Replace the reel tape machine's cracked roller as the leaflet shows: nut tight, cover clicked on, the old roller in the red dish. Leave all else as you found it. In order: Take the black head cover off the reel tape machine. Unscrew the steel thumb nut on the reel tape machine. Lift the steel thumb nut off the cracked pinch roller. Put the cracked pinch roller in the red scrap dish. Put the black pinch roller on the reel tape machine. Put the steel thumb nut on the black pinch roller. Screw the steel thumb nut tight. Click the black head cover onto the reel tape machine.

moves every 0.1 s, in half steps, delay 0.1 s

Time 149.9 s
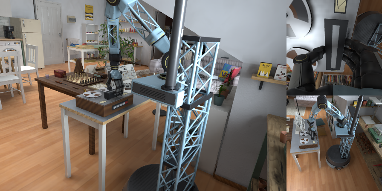C519 R448620611500600500586500448048t500464675i530535678m500535678r470535678e458453549

hold
R499500499500502500500
R499502499
R499506499
R500508500
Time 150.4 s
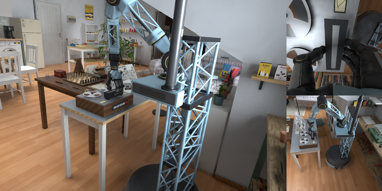C519 R448620610500600500585500448048t500464675i530535678m500535678r470535678e457454549

R500510500
R500510500
R501508499
R500508500
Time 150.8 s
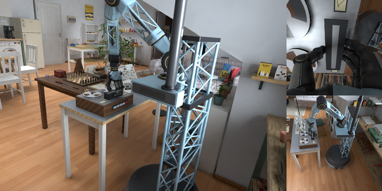C519 R448623610500600500585500448048t500464675i530535678m500535678r470535678e456455551

R500508500
R500512500
R500516500
R500520500
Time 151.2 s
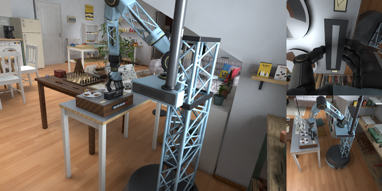C519 R448623610500600500585500448047t500464675i530535678m500535678r470535678e456455551

hold
hold
R500510500
R500504500
R500500500
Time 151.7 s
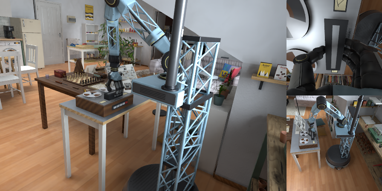C519 R448623610500600500585500448047t500464675i530535678m500535678r470535677e456455551

R500496500
hold
hold
R500498500
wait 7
R500500500t500521494i500488498m500489498r500489498
Rt500506499i500497500m500497500r500497500
Rt500499500i500501500m500501500r500501500
hold
Rt500499500i500501500m500501500r500501500
hold
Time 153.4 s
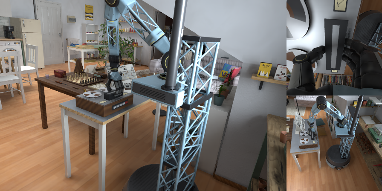C519 R448623610500600500585500448052t500461676i530537678m500537678r470537678e456455551

Rt500497500i500503500m500503500r500503500
Rt500492500i500507500m500507500r500508500
Rt500488500i500510500m500510500r500510500
Rt500491500i500507500m500507500r500507500
Rt500495500
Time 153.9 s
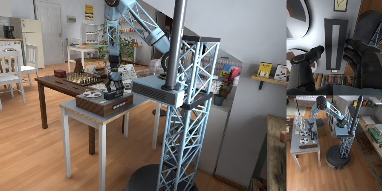C519 R448623610500600500585500448069t500453676i530545678m500545678r470545678e456455551

hold
R500494500
R500472500
R500448500
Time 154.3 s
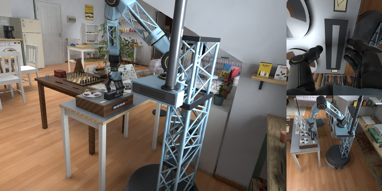C519 R448620610500600500585500448071t500451676i530546678m500546678r470546678e457454549

R506430497
R511422492
R523422483
R536426474
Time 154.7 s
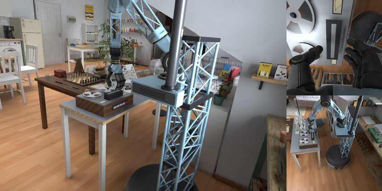C519 R450604608499600500585500448071t500451676i530546678m500546678r470546678e468443540

R543436467
R546446464
R539458471
R529470478
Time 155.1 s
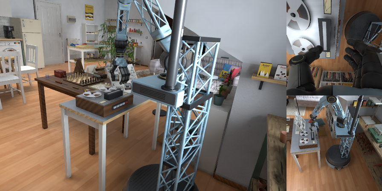C519 R460592601499600500585501448071t500451676i530546678m500546678r470546678e483433533

R514486489
hold
R500502500
hold
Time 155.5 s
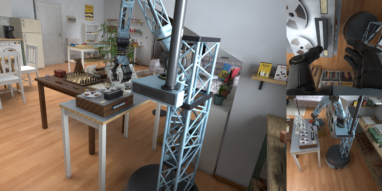C519 R462590600500600500585500448071t500451676i530546678m500546678r470546678e486431531

hold
hold
hold
hold
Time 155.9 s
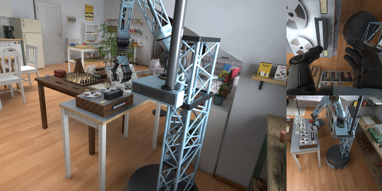C519 R462590600500600500585500448071t500451676i530546678m500546678r470546678e485431531

hold
hold
hold
hold
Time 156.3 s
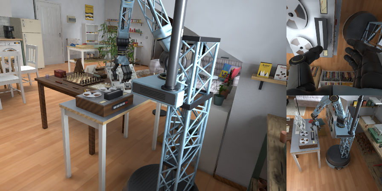C519 R462590600500600500585500448071t500451676i530546678m500546678r470546678e485431531

done
